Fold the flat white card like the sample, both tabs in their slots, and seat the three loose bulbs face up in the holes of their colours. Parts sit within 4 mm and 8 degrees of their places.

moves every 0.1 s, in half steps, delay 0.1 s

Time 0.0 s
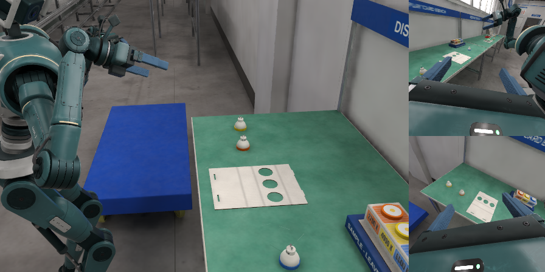C530 R469582486582544536554459427110e417618420 L413599591550508414414510450110e347659632

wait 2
B500497499
B501494499
B501490498
B501487497
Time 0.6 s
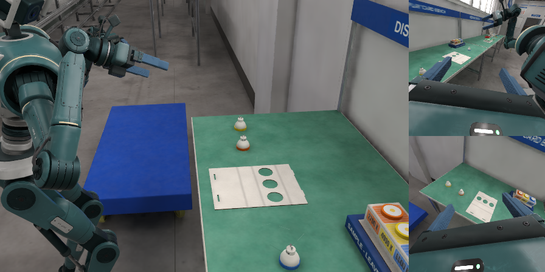C530 R470582484582544536554459427110e417618419 L414599590550508414414510451110e348659631

B502484496
B502482496
B502479496
B503476495
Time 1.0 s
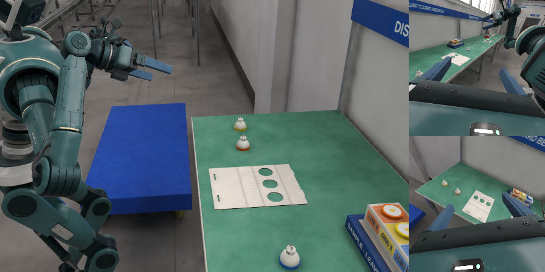C530 R473582477583544535553459426110e419618413 L418599583549508413413510451110e352659625

B503473494
B503471494
B503469494
B504467493
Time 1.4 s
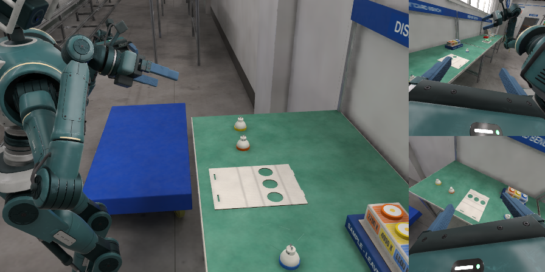C530 R478582465583544534552459425110e423618403 L425599572548508413412510453110e359659616

B504465492
B504463492
B504462492
B504461492
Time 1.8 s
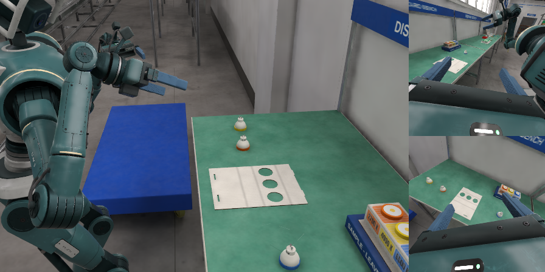C530 R484582449584544532550459424110e428618389 L434599558546508412411510455110e369659603

B504460492
B504460491
B504460491
B505459491
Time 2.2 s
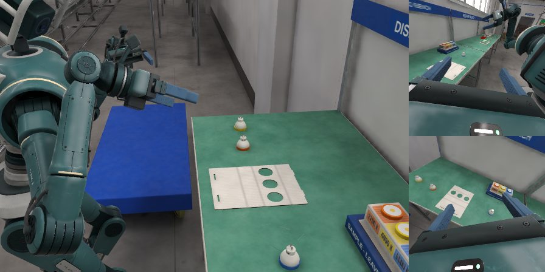C530 R490582431585544530548459423110e433618372 L443599541544508410410510457110e379659588

B505458492
B504459491
B504459491
B504461491
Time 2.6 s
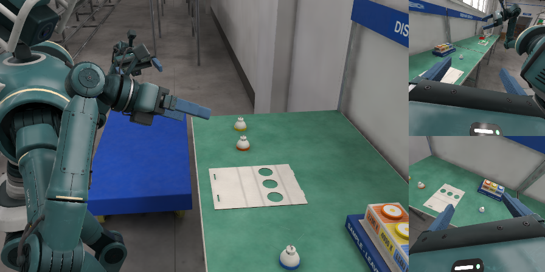C530 R497582412586544527546459422110e438618355 L452599523541508409409510459110e389659572

B504462492
B504463492
B504464493
B504466493
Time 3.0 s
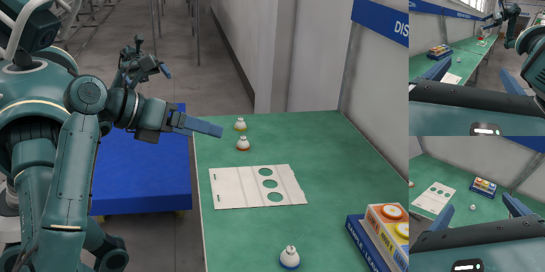C530 R502582395586544525544459421110e442618339 L460599507539508408408510462110e399659557

B503468493
B503470493
B503472494
B503475495
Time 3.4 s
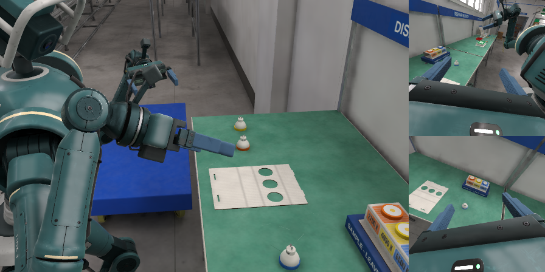C530 R506582381587544524543459420110e445618325 L466599494537508408408510463110e406659545

B503478496
B502481496
B502483496
B501486497
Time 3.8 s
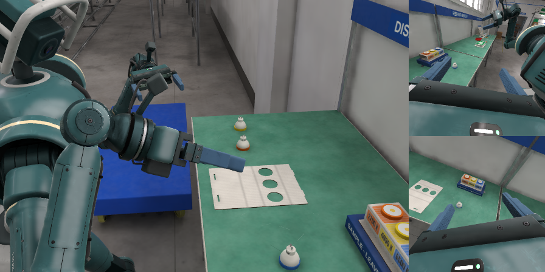C530 R509582371587544523542459419110e447618316 L470599484536508407407510465110e411659536

B501489498
B501492498
B501495499
hold
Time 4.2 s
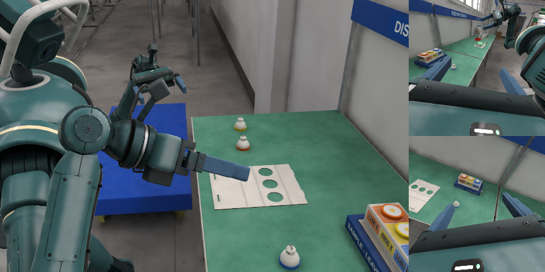C530 R510582366587544522541459419110e448618311 L472599480536508407407510465110e414659531

hold
hold
hold
hold
R509504491512498503460 L510510499502500504460
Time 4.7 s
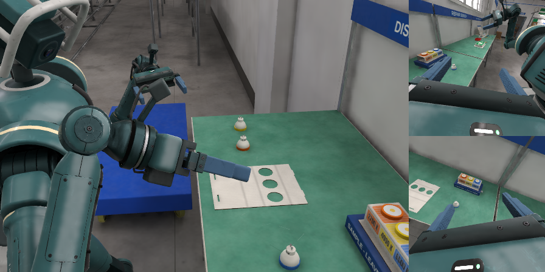C530 R510582366587544522541459419110e448618310 L472599480536508407407510465110e414659530

R521508485527494508460 L520520499505498508460
R532514476545492517460 L532528498509498511460
R540516471558492524460 L540536497509496515460
R544520471564492532460 L548544501511494519460
